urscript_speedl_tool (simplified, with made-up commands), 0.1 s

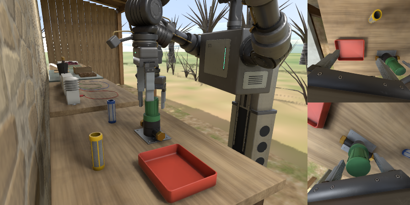R -9 235 801, 0 100 0, -95 0 30, 86. L -25 121 545, 0 100 0, -24 0 97, 110. Base. Camera 373, 0 27 96, 100 0 0

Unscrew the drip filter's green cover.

right: speedl(in_tool([-0.001, 0.003, 0.035, 0.00, -0.01, 0.55]), a=5)
right: rq_move(148)
left: speedl(in_tool([0.000, 0.000, 0.000, 0.00, 0.00, 0.00]), a=5)
left: rq_move(0)
set_base([0.000, 0.000, 0.00])
